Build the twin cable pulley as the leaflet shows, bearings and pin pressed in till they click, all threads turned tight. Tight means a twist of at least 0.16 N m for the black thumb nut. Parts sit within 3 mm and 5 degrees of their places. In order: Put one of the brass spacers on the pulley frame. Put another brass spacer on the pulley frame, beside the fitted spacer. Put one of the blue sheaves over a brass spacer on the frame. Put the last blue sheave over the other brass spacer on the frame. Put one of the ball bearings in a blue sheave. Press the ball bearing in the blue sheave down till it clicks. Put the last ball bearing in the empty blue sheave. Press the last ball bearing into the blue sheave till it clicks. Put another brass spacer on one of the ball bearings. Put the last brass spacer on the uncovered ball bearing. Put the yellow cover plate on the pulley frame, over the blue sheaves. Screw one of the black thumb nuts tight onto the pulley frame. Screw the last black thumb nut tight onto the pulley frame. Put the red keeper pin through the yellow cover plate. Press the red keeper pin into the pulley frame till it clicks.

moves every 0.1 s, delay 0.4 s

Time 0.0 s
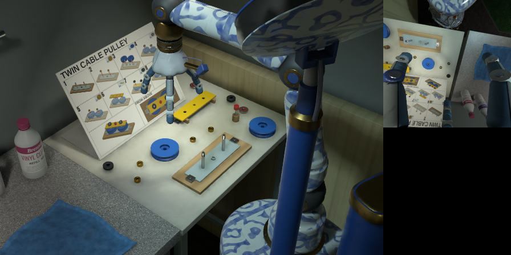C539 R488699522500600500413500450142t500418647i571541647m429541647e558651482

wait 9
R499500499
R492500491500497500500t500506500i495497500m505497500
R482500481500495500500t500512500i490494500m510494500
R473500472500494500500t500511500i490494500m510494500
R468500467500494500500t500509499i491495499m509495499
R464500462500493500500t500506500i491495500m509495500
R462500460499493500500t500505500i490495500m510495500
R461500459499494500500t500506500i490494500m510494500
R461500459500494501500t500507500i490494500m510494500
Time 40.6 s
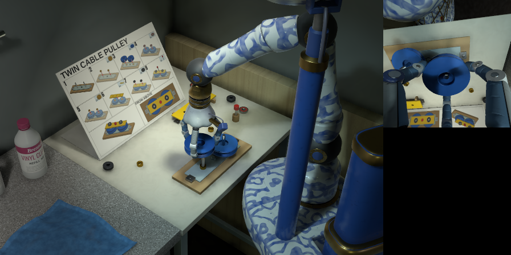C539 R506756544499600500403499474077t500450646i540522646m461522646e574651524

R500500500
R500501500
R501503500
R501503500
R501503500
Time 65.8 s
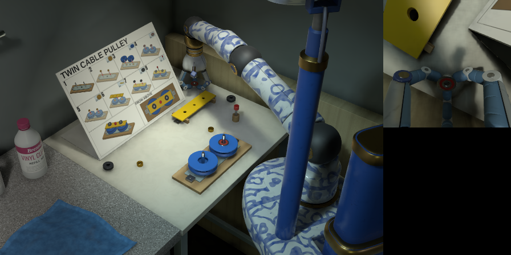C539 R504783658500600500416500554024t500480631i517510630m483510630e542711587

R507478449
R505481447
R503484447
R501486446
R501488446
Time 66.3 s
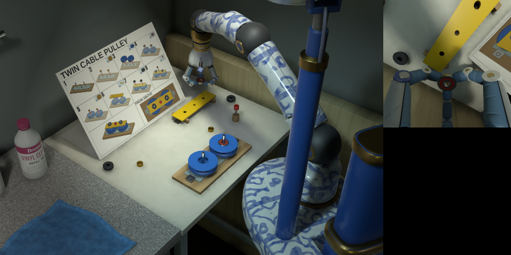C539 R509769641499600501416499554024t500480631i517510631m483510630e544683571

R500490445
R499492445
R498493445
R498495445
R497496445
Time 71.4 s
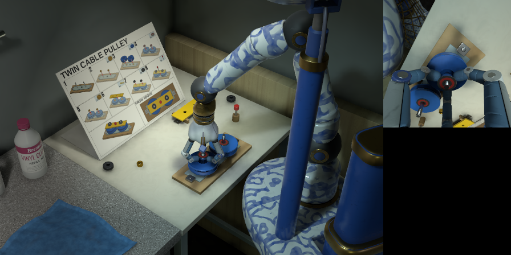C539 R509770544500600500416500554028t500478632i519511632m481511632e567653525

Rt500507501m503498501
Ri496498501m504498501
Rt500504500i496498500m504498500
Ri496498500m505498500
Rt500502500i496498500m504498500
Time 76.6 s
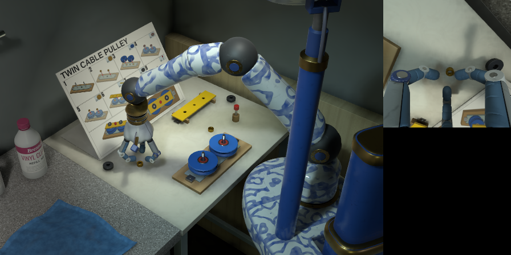C539 R462777551501600500416501554033t500475633i521512632m479512633e529674531

hold
R500501500
R501503501
R501505501
R501505501
R501505501
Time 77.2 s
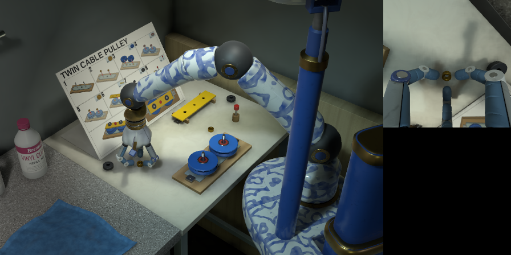C539 R461780551500600500416500554033t500475633i521512632m479512633e527676530

R501505500
R501504500
R500503500
R500502500
R500502500
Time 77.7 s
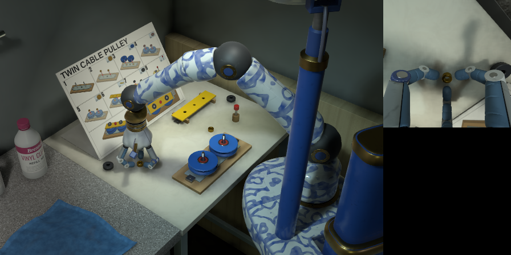C539 R461783551500600500416500554033t500475633i521512632m479512633e526677531

R500503500
R500500500t500499500m499501500
hold
hold
hold
hold
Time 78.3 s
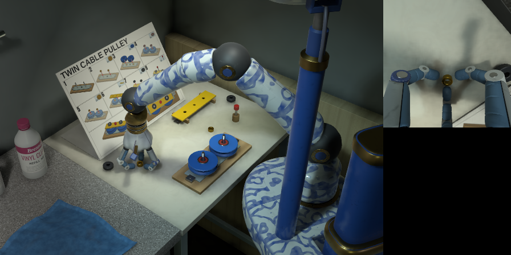C539 R461784551500600500416500554033t500476632i521512632m479512632e526677531

hold
R500501500t500502500i499499500m502499500
R500502500t500508500i494496500m506496500
Rt500506500i495497500m505497500
R501502500t500502499i496498498m503498498
Rt500504497i493496496m507496496
Rt500506497i492495495m508495495
Rt500505498
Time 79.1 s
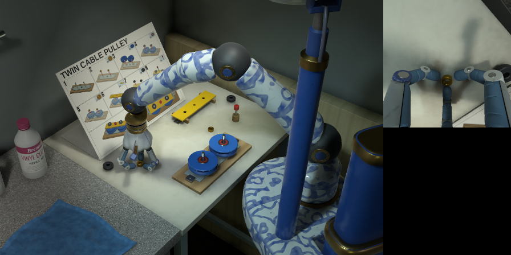C539 R461784551500600500416500554030t500478632i520511632m480512632e526677531

Rt500505498i494497497m506497497
R500499500
R503491500
R508482499
R519477497i494496497
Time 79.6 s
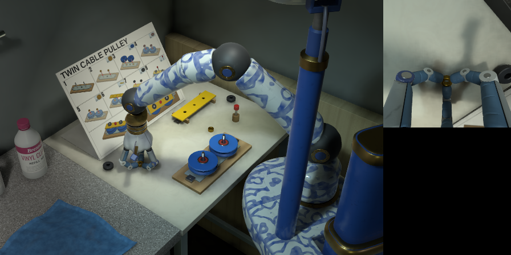C539 R461785551500600500416500554015t500484630i513507629m486507629e526678531

R530476495
R538475494
R542476493
R544478493
R545479492
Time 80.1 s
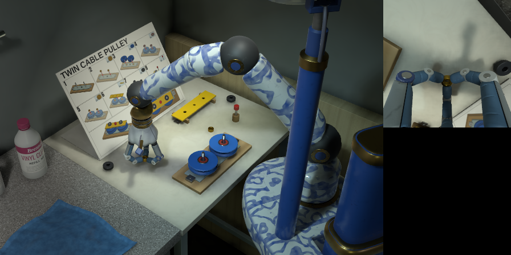C539 R467777551500600500416500554015t500484630i513508630m486508630e531672530

R546481492
R545483492
R541487493
R536492494
R525499496
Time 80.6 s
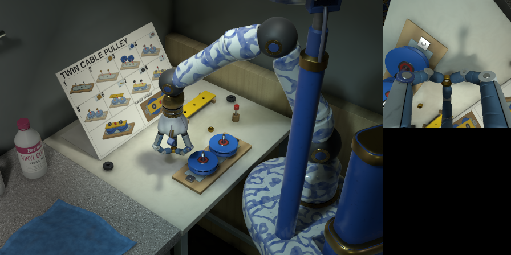C539 R487766548499600500416499554015t500484630i513507630m486508630e552658526

R515504497
R507504499
hold
hold
R500500500
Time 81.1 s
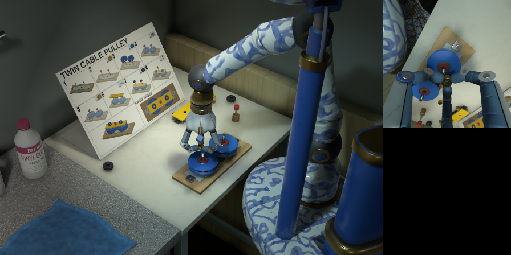C539 R508761544499600500416499554015t500484630i513507630m486508630e571651524

hold
R500502500
R500503500
R500503500
R501503500
R501503500
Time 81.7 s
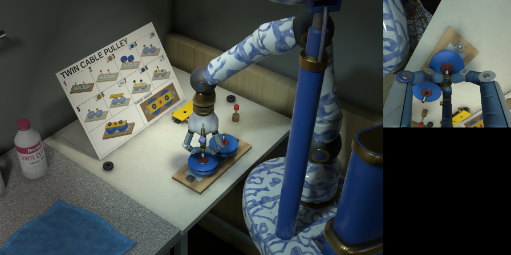C539 R509762544500600500416500554015t500484630i513507630m486508630e571651524

R500503500
R500503500
R500503500
R500502500
R500502500
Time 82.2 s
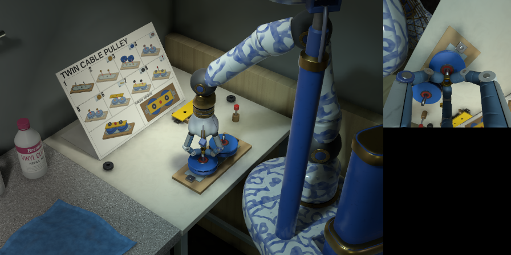C539 R510764544500600500416500554015t500484630i513507630m486508630e570652524

R500503500
R500504500
R500505500
R500505500
R500505500
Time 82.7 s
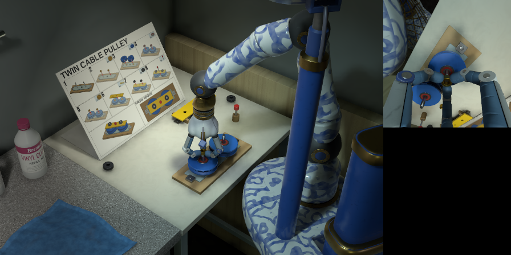C539 R509766544500600500416500554015t500484630i513507630m486508630e569652524

R501504500
R501504500
R500505500t500504498i494496495
R500505500
R500504500
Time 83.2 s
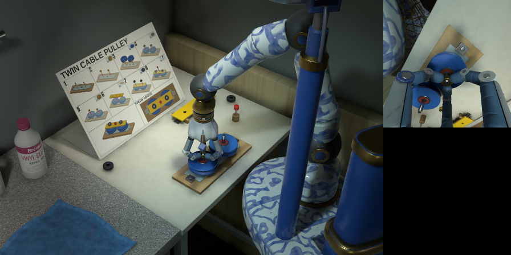C539 R509769544500600500416500554015t500484630i513507630m486508630e567652524

R500504500
R500504500
R500503500
hold
hold
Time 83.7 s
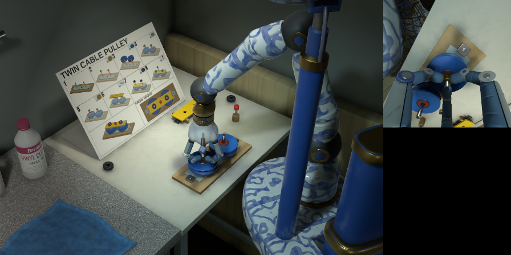C539 R510771544500600500416500554015t500484630i512507630m486508630e566653525

hold
R500499500t500502499i497498498m503499499
R500498500t500501500i499500500m501500500
Rt500499500i501500500m499500500
R500497500t500498500i501501500m499501500
R500488500t500497499i502501499m498501499
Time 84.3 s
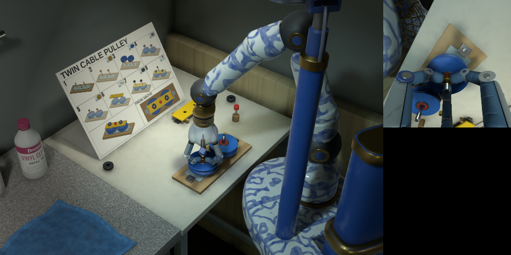C539 R510772544500600500416500554015t500484630i512507630m486508630e565653525

R499478500500499500500t500497500i502501500m498501500
R494469498500496500500t500495501i506503501m495503501
R489467501500492500500t500495502i506503502
R493480520500488500500i505503502m496502502
R501497541500486500500t500498501
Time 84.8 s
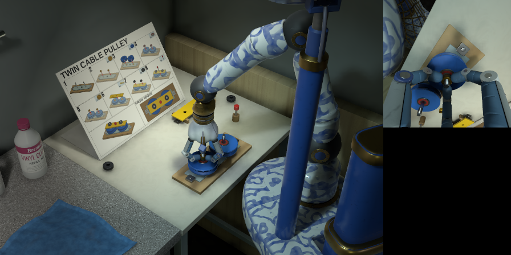C539 R509770544500600500416500554019t500482631i514509630m485509630e567652525

R507509551500485500500i502501501m498501501
R510515551500485500500t500499500
R512519549500484500500
R512521548501484500500
R512523546501484500500e479510521
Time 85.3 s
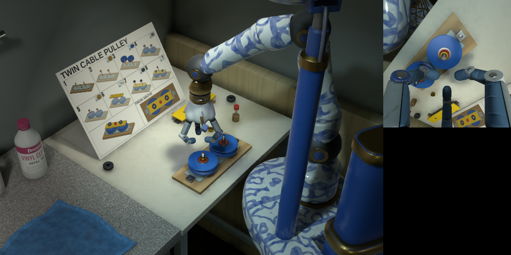C539 R507759555500600500407500536032t500476632i521512632m479512632e570652525

R512524545501484500500e479512523
R511525540501485500500
R510523532501486500500
R507519521501488500500
R503514511501490500500
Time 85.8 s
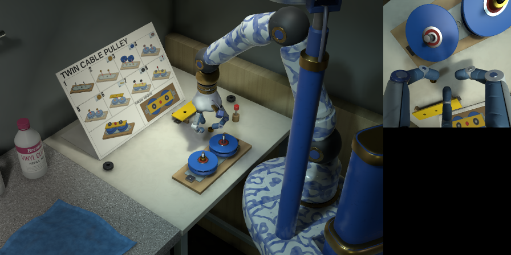C539 R513770581500600499400500507034t500475632i521512632m478512632e560656536

R501508505501494500500
hold
hold
hold
R501501500
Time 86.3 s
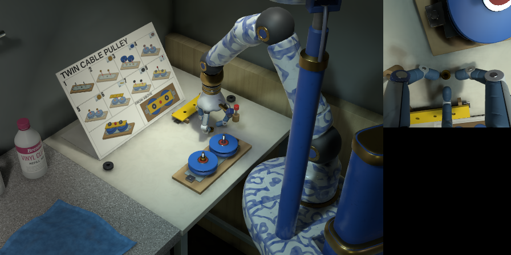C539 R517780594500600500401500485034t500475632i521512633m478512632e553662547

R501503500
R501504500
R501505500
R501505500
R500504500
R500504500
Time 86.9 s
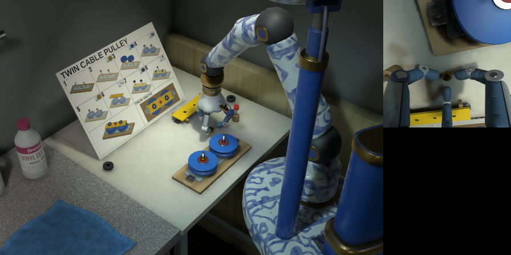C539 R517781594500600500401500484034t500475632i521512633m478512632e553662548

R500503500
R500503500
R500503500
R500502500
R500500500
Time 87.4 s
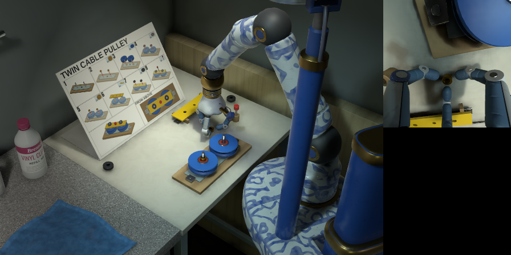C539 R517784594500600500401500484034t500475632i521512633m478512632e552663549

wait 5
R500501500t500504501i498499501m503499501
R500502500t500509500i493496500m507496500
Rt500501500i499500500m501500500
Rt500503498i495497497m505497497
R501502500t500505497i492496495m508496495
Rt500507497i491495495m509495495
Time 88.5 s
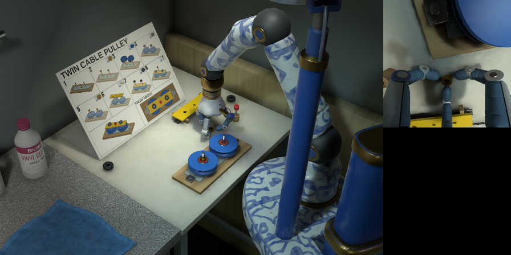C539 R517784594500600500401500484031t500477633i521512632m480512632e552663549

R500501500
Rt500504499i494497498m506497498
R499499500
R498492497500499500500
R496484493500498500500t500504498i494497496
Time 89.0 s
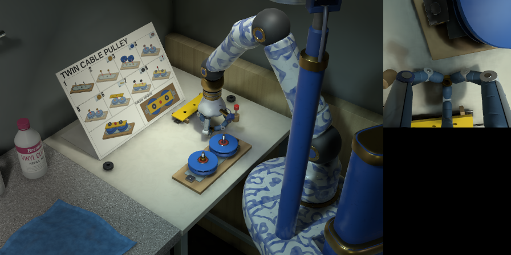C539 R517785594500600500401500484015t500484630i514508629m487508629e551664549

R493476485500498500500m505496496
R492472477499498500500
R496470470499497500500
R502470467500497500500
R510472465500497500500
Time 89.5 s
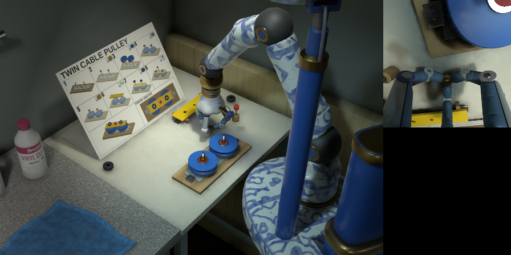C539 R516780592500600501402500482015t500484631i513508630m487508630e553662547

R516476465499497500500
R520483469499498500500
R521490475499498500500
R516498482499498499500
R510503489499498499500
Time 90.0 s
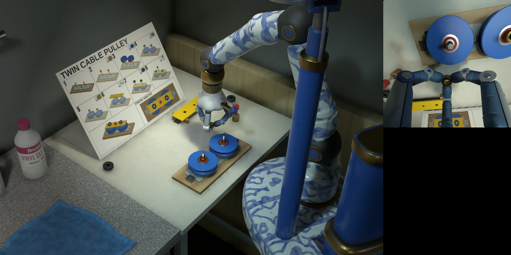C539 R517765575500600501403500477015t500484631i513507630m487507630e565654534

R505504496
hold
hold
hold
R500501500
